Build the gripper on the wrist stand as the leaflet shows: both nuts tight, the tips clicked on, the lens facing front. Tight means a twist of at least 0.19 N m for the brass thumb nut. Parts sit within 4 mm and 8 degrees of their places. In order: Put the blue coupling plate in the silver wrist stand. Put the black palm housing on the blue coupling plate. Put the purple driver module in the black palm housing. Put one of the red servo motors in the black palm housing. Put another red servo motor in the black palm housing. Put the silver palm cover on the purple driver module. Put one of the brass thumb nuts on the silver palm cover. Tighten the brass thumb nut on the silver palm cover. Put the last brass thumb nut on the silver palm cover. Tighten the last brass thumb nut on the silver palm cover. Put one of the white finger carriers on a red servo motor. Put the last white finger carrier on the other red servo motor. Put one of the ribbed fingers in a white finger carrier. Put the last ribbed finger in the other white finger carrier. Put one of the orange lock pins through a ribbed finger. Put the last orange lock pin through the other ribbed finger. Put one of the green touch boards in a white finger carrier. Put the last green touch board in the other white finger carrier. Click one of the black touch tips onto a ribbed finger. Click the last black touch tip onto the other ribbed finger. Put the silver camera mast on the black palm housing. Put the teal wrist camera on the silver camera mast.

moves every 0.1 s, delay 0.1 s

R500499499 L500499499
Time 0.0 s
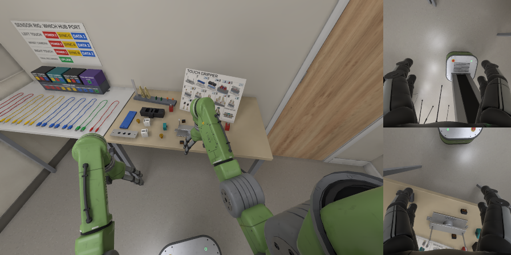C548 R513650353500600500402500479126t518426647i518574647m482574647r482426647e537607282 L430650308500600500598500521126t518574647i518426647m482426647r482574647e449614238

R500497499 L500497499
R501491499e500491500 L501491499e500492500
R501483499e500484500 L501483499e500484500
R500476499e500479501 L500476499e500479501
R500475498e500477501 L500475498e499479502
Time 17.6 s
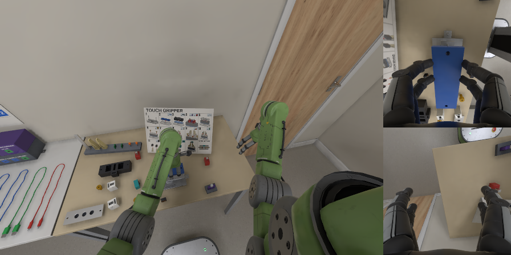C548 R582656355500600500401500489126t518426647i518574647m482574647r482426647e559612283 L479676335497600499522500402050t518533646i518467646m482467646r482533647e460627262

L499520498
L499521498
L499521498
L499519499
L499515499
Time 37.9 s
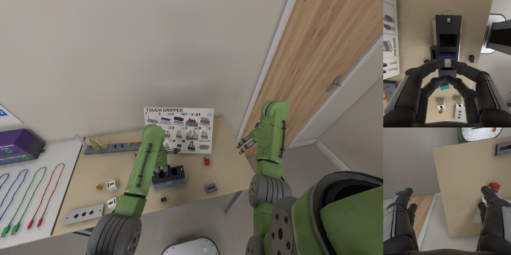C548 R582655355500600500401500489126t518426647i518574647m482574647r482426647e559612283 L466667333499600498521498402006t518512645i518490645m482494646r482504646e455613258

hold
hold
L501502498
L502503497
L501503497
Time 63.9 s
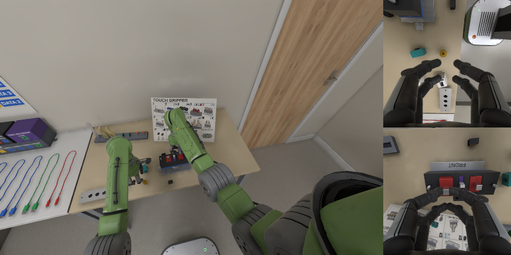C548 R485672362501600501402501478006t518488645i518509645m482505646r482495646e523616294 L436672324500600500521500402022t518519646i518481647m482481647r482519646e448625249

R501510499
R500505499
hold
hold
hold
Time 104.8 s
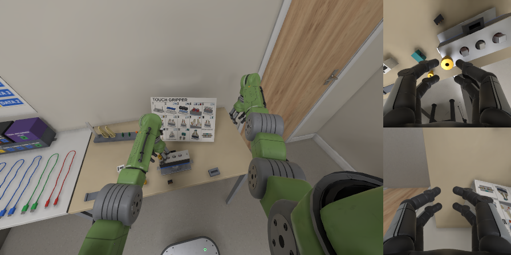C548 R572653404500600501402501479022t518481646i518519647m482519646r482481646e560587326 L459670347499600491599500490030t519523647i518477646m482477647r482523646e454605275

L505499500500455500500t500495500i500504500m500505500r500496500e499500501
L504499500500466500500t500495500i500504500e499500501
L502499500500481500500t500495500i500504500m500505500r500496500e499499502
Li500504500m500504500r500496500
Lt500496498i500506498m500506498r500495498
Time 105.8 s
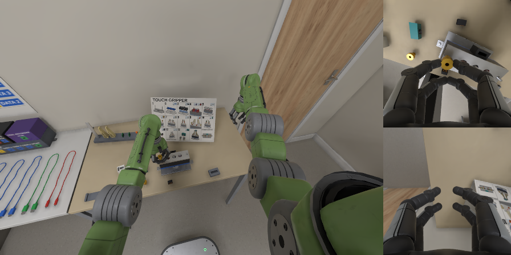C548 R572654404500600501402500479022t518481646i518519647m482519646r482481646e560587326 L462671348504600493585500552017t519516646i518483646m482495641r482506641e454606275

L492499498500551500500t500485494i500521491m500508496r500491496
L491499499500555500500t500486495i500519493m500507497r500493497
L491499500500556500500t500488495i500517494m500505498r500495498
L492499502500556500500t500489496i500515495m500504499r500496499
L493499504500556500500t500490496i500514495m500502499r500498499
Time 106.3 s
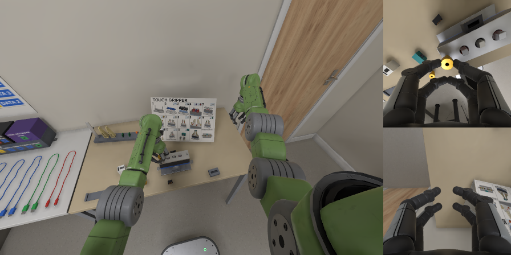C548 R572654404500600501402501479022t518481646i518519647m482519646r482481646e560587327 L458671348497600492593500464017t519516646i518483646m482495642r482507642e454609275

L494499505500556500500i500513496m500501500r500499500
L496499506500556500500t500491497i500511496m500501500
L497500506501556500500t500492497m500499500r500499500
L499500507501556500500i500510496r500501500
L501500507500556500500t500492497i500509497m500499500
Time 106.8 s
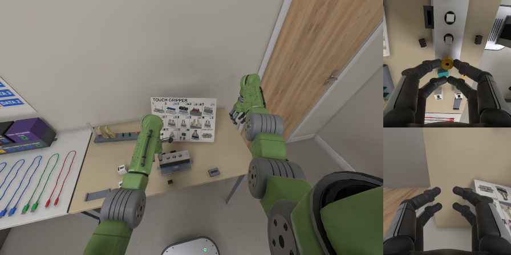C548 R572654404500600501402501479022t518481646i518519647m482519646r482481646e560587326 L455671351491600499515500401018t519517647i518483646m482494643r482508643e455615275

L502499506500556500500t500493497
L503499505500556500500t500492497m500501500
L505500504500556500500t500490496i500511496r500498499
L506500503500556500500i500512496m500503499r500497499
L507499502500556500500m500502499
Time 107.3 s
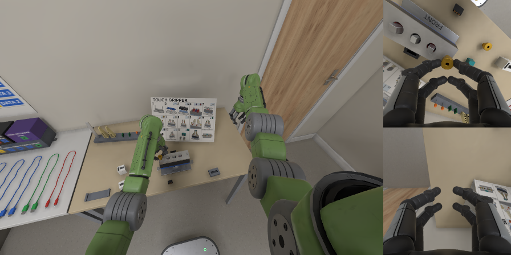C548 R572654404500600501402501479022t518481646i518519647m482519646r482481646e560587326 L457671355494600507421500438018t519517646i518483646m482493643r482508643e455620274

L507499500500556500500
L507499498500556499500
L507499497500556500500
L507500495500556500500
L506499494500556500500t500491497i500511496m500501500r500499500
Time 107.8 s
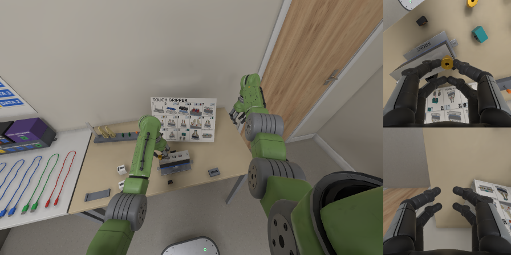C548 R572654404500600501402501479022t518481646i518519647m482519646r482481646e560587326 L461671356503600508407500538018t519517646i518482646m482494643r482507643e454623274

L504499492500556500500
L503500491500556500500
L501500491500555500500
L500499491500555500500t499492498i500510497m500500499r500501500
L498499491500556500500i500509497m500499500
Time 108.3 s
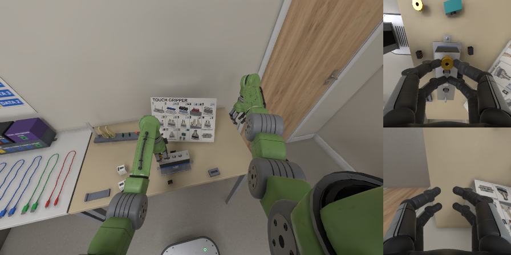C548 R572654404500600501402501479022t518481646i518519647m482519646r482481646e560587326 L464671352508600501487500599018t519517646i518483646m482493643r482508643e454624275

L496500491500556500500t500493497
L495500492500554500500t500494497i500508497m500498501r500502500
L495500494500545500500t500494498i500507497m500497501r500502501
L496499496500534500500t500496499i500505499m500498501
L497499497500519500500t500499500i500502500m500501500r500499500
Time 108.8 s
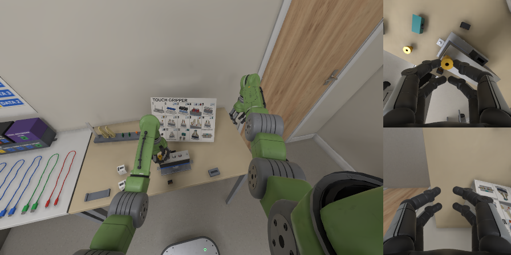C548 R572654404500600501402500479022t518481646i518519647m482519646r482481646e560587326 L462671348506600494576500565019t518517646i518482646m482491643r482510644e454625277

Lt500501500i500500501r500499499
Lt500501500i500499500m500500499r500500499
Lt500502500m500498500r500502500
Lt500502500i500498499m500497500r500503500
Lt500505500i500495500m500492501r500508501
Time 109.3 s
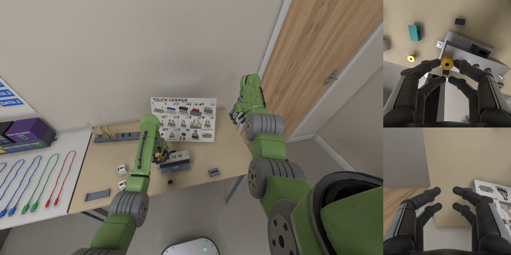C548 R572654404500600501402501479022t518481646i518519647m482519646r482481646e560587326 L462671348504600493586500552023t518519647i518480647m482491643r482511643e454626277

Lm500490502r500509502
Li500498500m500490503r500509503
Lm500493502r500506502
Lm500496501r500504501
Lm500497501
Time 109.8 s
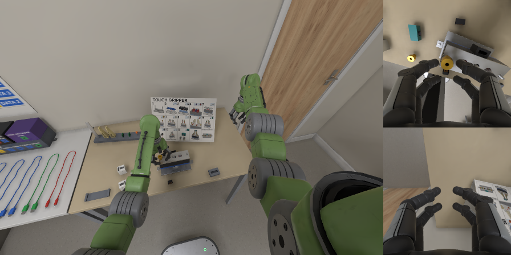C548 R572654404500600501402501479022t518481646i518519647m482519646r482481646e560587326 L462671348504600493586500552031t518524647i518477647m482478646r482522646e454626277

hold
Lm500499500
hold
L499499499500498500500
L501499500500487500500
L502499501500474500500
L503499502500460499500
L503499504500450499500
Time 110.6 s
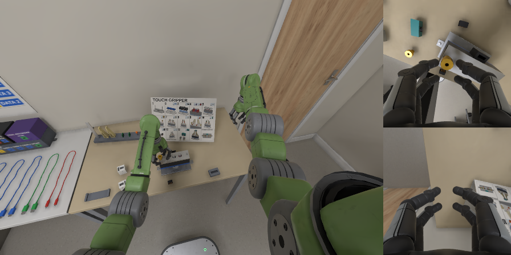C548 R572654404500600501402501479022t518481646i518519647m482519646r482481646e560587326 L463671349506600494574500568031t518524647i518477647m482477646r482523646e454625277

L502499505500445500500
L501499506500444500500
L499500506500445500500
L497499506500445500500
L496499505500444500500
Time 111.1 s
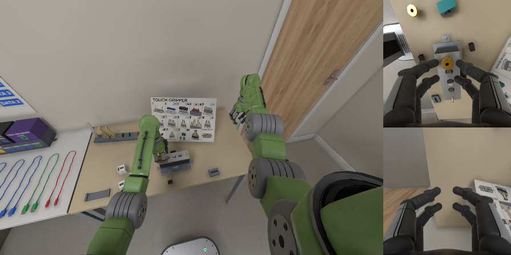C548 R572654404500600501402501479022t518481646i518519647m482519646r482481646e560587326 L464671352509600501483500598031t518524647i518477647m482477646r482523646e454623275

L495499505501444500500
L494499504501445500500
L493499502500445500500e501498500
L492499500500444500500e501499502
L492499499500444500500
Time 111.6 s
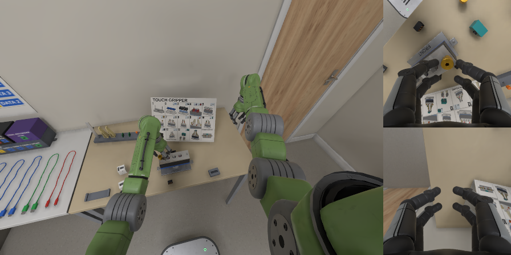C548 R572654404500600501402501479022t518481646i518519647m482519646r482481646e560587326 L461671356503600508406500534031t518524647i518477647m482477646r482523646e454621274

L492499498500445500500
L492500496500445500500
L493500495500444500500
L494500493500444500500
L495499492500444500500
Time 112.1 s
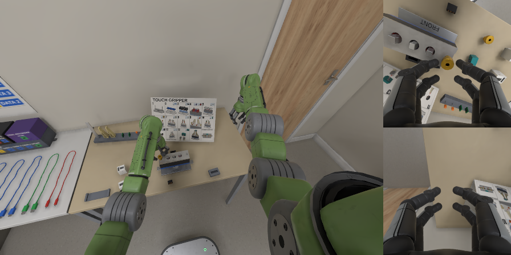C548 R572654404500600501402501479022t518481646i518519647m482519646r482481646e560587326 L457671355494600506424500435031t518524647i518477647m482477646r482523646e454618274

L496499492500445500500
L497499491500445500500
L499499491501444500500
L501499491500444500500e500491504
L502499491500444500500
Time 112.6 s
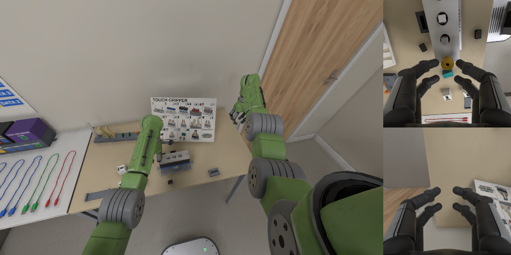C548 R572654404500600501402501479022t518481646i518519647m482519646r482481646e560587326 L455671351491600499518500402031t518524647i518477647m482477646r482523646e455611274

L504500493500444500500
L505500494500444500500
L506499495500445500500e499491503
L507499496500445500500e499498502
L507499498500444500500
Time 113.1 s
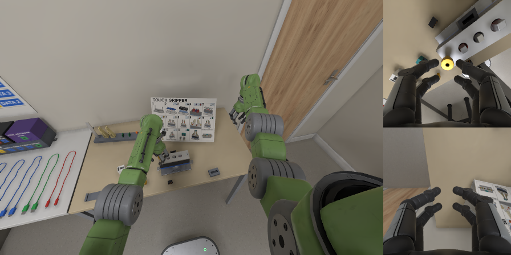C548 R572654404500600501402500479022t518481646i518519647m482519646r482481646e560587326 L458671348497600491594500467031t518524647i518477647m482477646r482523646e454606275

L506499499501446500500t500496500i500503500m500503500r500498500e499497501
L505499500501455500500t500494500i500505500m500505500r500496500e499500500
L504499500500466499500t500494500i500505500e499500502
L502499500500481499500t500495500i500505500m500505500r500496500
Li500504500r500496500
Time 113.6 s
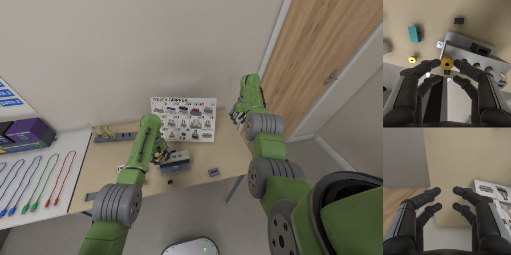C548 R572654404500600501402501479022t518481646i518519647m482519646r482481646e560587326 L462671348505600493585500552022t518519647i518480647m482481646r482520646e454605275

Lt500492496i500512495m500511496r500490496
Lt500484493i500523490m500520491r500480492
L499500498500502500500i500521491m500516493r500484493
L498499498500513500500t500487495i500518493m500507497r500493497
L496499497500526500500t500489496i500516494m500503499r500497499
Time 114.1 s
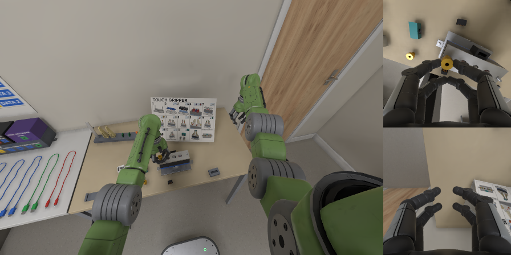C548 R572654404500600501402501479022t518481646i518519647m482519646r482481646e560587326 L462671348505600493583500556017t518516646i518483646m482495642r482506642e454605275

L494499497500540500500t500490496i500514495m500501500r500499500
L492499497500550500500t500491496i500513495m500499500r500501500
L491499499501555500500t500492497i500512496m500499500r500501500
L492499500501556500500t500492497i500511496m500499500r500501500
L492499502500556500500
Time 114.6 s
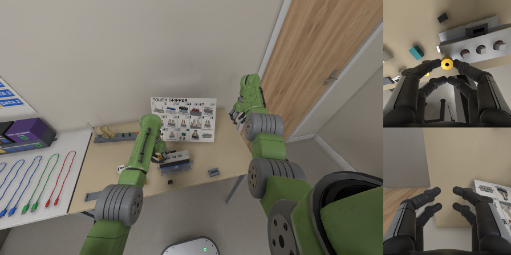C548 R572654404500600501402500479022t518481646i518519647m482519646r482481646e560587326 L459671347499600491598500483018t518517646i518482646m482493642r482508642e454608275

L493499504500555500500t500491497i500513496m500501500r500499500
L494499505500555500500i500513495m500502499
L496499505500556500500t500490496r500498499
L497499506501556500500i500512495
L499500506501556500500t500491497m500501500r500499500
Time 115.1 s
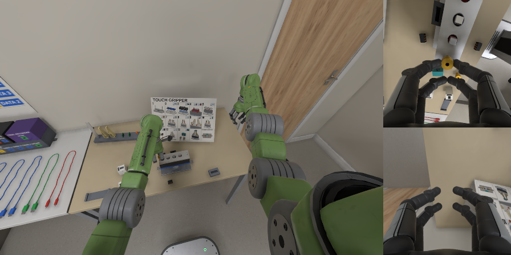C548 R572654404500600501402501479022t518481646i518519647m482519646r482481646e560587326 L456671350492600497534500406018t519517647i518483646m482493642r482508643e455613275

L500499506500556500500
L502499506500556500500
L504499506500555500500
L505499505500555500500i500511496m500499500r500501500
L506499503501556500500t500492497i500510497
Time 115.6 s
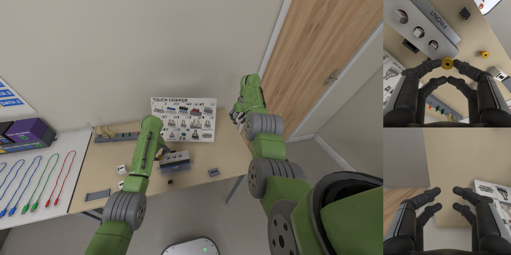C548 R572654404500600501402501479022t518481646i518519647m482519646r482481646e560587326 L456671354493600505436500423018t519517647i518483646m482493643r482508643e455619274

L507499501501556500500i500509497
L507500500500556500500
L507500499500555500500
L507499497500555500500i500511496
L507499495500556500500t500491497m500501500r500499500
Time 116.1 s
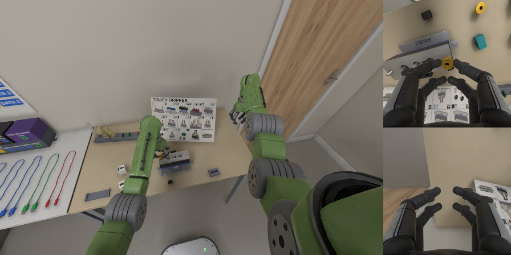C548 R572654404500600501402501479022t518481646i518519647m482519646r482481646e560587326 L460671356501600509402500517018t519517647i518482646m482492643r482509643e454622274

L506500494500556500500
L505499493500555500500
L503499492500555500500
L502499491500556500500
L500499491500556500500t499493497i500510496m500499500r500501500
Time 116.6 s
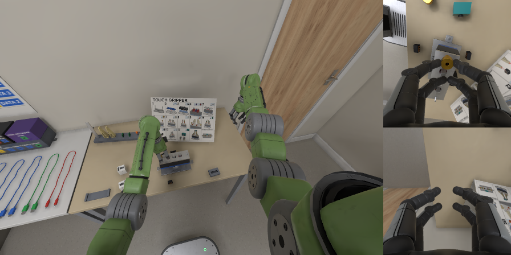C548 R572654404500600501402501479022t518481646i518519647m482519646r482481646e560587326 L464671353508600503466500594018t519517647i518482646m482493643r482508643e454624275

L498499491500555500500i501509497m500498501r500502500
L496499491500555500500i501509497
L496500492500554500500t500492497i501511496m500499500r500499500
L495499494500545500500t500491496i501513495m500503498r500497499
L496499495500534500500t500493497i500511496m500503498
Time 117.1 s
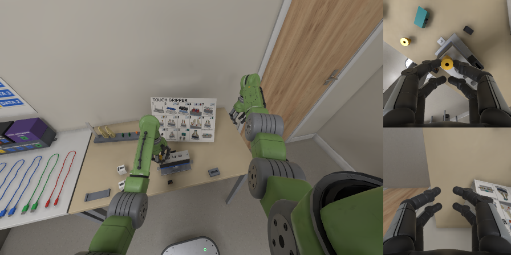C548 R572654404500600501402501479022t518481646i518519647m482519646r482481646e560587326 L463671349507600495564500577018t518517646i518482646m482491643r482510643e454625276

L497499497500519500500t500498499i500504499m500501500r500501500
Lt500501500i500499500m500498501r500502500
Lt500501500i500498500m500497501r500503500
Lt500502500i500498500m500496501r500504501
Lt500502500i500498500m500496501r500504501
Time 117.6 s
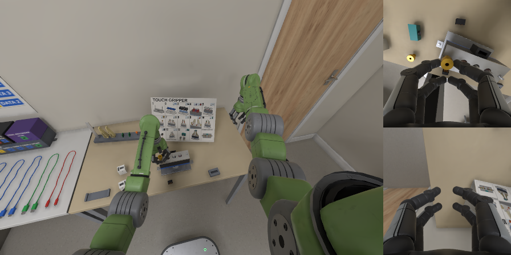C548 R572654404500600501402501479022t518481646i518519647m482519646r482481646e560587326 L462671348505600493585500553022t518518646i518481646m482492643r482510643e454625277

Lt500505500i500496500m500492501r500507501
Lt500504500i500497500m500490502r500508502
Lm500491502r500508502
Lm500494502r500506502
Lm500496501
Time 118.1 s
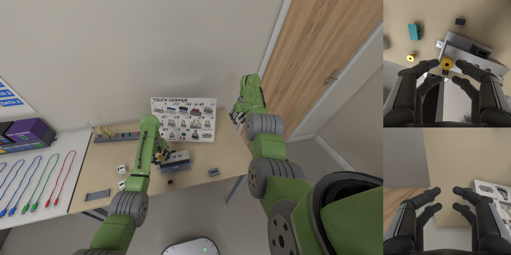C548 R572654404500600501402501479022t518481646i518519647m482519646r482481646e560587326 L462671348505600493585500553030t518523646i518477646m482481645r482519645e454625277

Lr500503501
hold
hold
L501499499500487500500
L502499501500471500500
L503500503500457500500
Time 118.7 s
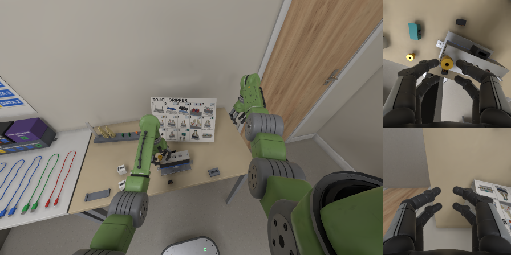C548 R572654404500600501402501479022t518481646i518519647m482519646r482481646e560587326 L462671348505600493581500559031t518523646i518477646m482477646r482523646e454625277

L503499505500447500500
L502499505500443500500
L500499506500442500500
L499499506500442500500
L497500506500442500500
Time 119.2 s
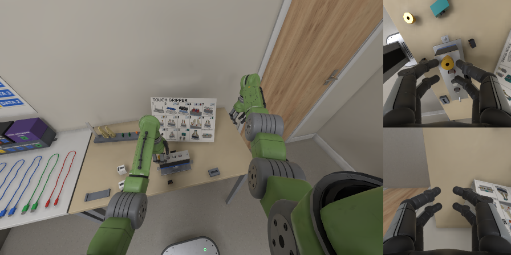C548 R572654404500600501402500479022t518481646i518519647m482519646r482481646e560587326 L464671352509600500497500600031t518523646i518477646m482477646r482523646e454623275

L495500506501442500500
L494499505501442500500
L493499503500442500500e501497500
L492499502500442500500e501498501
L492499500500442500500
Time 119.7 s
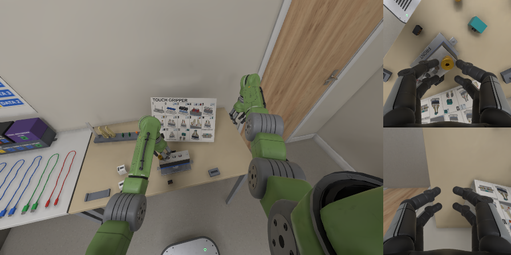C548 R572654404500600501402501479022t518481646i518519647m482519646r482481646e560587326 L461671355504600508410500543031t518523646i518477646m482477646r482524646e454621274

L492499498500442500500
L492499496501442500500
L492500495501442500500
L493499494500442500500
L494499492500443500500t500498500i500503500m500502500r500498500
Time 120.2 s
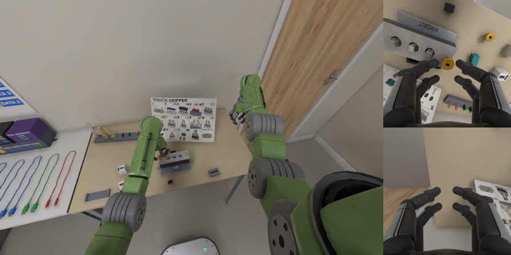C548 R572654404500600501402500479022t518481646i518519647m482519646r482481646e560587326 L457671355495600507420500440031t518523646i518477646m482477646r482524646e454618273

L496499493500453500500t500492500i500508500m500507500r500492500
L497500494500465500500t500488500i500512500m500511500r500489500
L498499496500480500500t500492500i500507500m500508500r500492500
Lt500494497i500509496m500507497r500492497
Lt500485492i500523488m500518491r500482490
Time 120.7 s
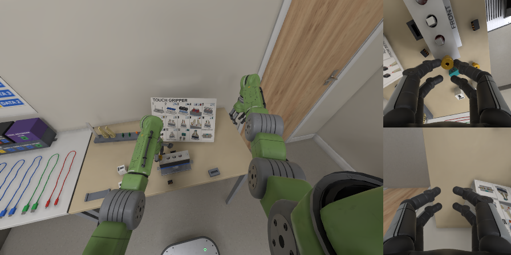C548 R572654404500600501402501479022t518481646i518519647m482519646r482481646e560587326 L455671352491600501484500401019t518517648i518482648m482486646r482514646e455613274

Lt500477487i500535479m500528483r500472482
Lm500522486r500478486
Lt500474487i500536480m500522487r500478487
Lr500478488
hold
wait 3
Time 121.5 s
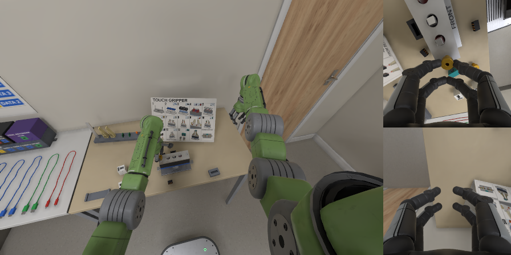C548 R572654404500600501402501479022t518481646i518519647m482519646r482481646e560587326 L455671352491600501484500401016t518516646i518484646m482495642r482505642e455613274

L500498499
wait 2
L500498500501512499500
L501498502500526499500
L502498504500539500500
L504498504500548500500
L505498504500552500500
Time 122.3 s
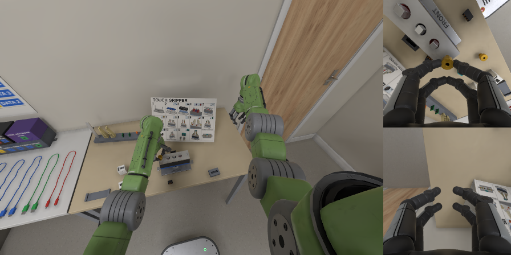C548 R572654404500600501402501479022t518481646i518519647m482519646r482481646e560587326 L456671354492600505443500418016t518516646i518484646m482495642r482505642e455615274

L506498503500553500500
L507498501500553499500
L507498500500553499500
L507498499500554500500
L507498497500552500500
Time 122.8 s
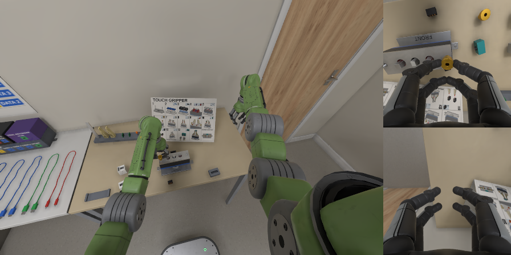C548 R572654403500600501402501479022t518481646i518519647m482519646r482481646e560587326 L460672356500600509400500503016t518516646i518484646m482495642r482505642e454619273

L506498496500543500500
L504498496500534500500
L503498496500530500500
L503498496500529499500
L502498495500529500500
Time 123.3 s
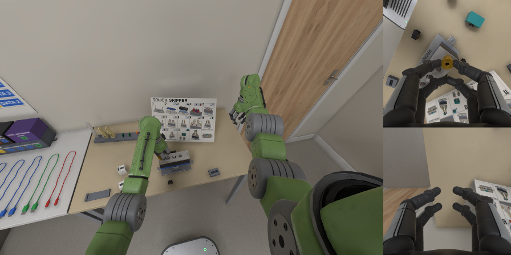C548 R572654403500600501402501479022t518481646i518519647m482519646r482481646e560587326 L463672355506600507427500568016t519516646i518484646m482495642r482505642e454621274

L502498495500529500500
L501498495500530500500
L501498494500530500500
L500498494500530500500
L500498494500530500500
